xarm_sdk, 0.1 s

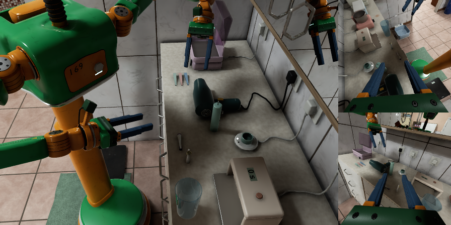R 322 23 234, 24 93 -26, 97 -22 9, 42. L 279 316 250, 33 -59 -74, -90 -44 -5, 56. Camera 718 -309 779, -47 53 -71, 75 66 -1
right.set_servo_cartesian([321.8, 22.9, 233.9, 161.4, -73.8, 94.9])
right.set_gripper_position(446)
left.set_servo_cartesian([278.6, 315.7, 250.2, -176.4, -42.4, -66.5])
left.set_gripper_position(595)

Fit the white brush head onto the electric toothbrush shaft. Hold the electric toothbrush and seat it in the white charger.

right.set_servo_cartesian([333.2, 40.1, 189.8, 167.9, -73.4, 81.6])
left.set_servo_cartesian([291.6, 336.1, 213.5, -178.7, -44.3, -59.4])
